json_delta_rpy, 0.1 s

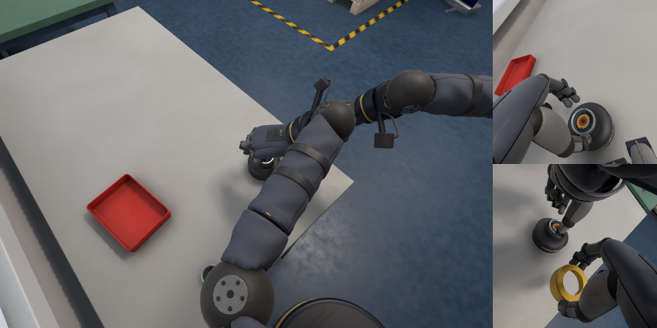R 559 -181 944, 0 0 -100, 85 53 0, 53, tips 15 13 124, 24 80 125, 6 81 126, -11 43 56, -22 42 51. L 623 -68 926, 10 -11 -99, -73 -68 0, 51, tips 15 -16 124, 23 -82 125, 6 -81 125, -10 -40 65, -21 -39 59. Camera 376 189 1458, 40 -32 -86, -59 -81 3

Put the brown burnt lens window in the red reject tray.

{"right": {"grip": 0.39}, "left": {"position": {"x": 0.2, "y": 0.0, "z": 2.2}, "rotation": {"roll": 1.5, "pitch": 1.4, "yaw": -0.8}, "grip": 0.58, "index": {"index_x": -0.3, "index_y": 1.0, "index_z": 0.4}}}
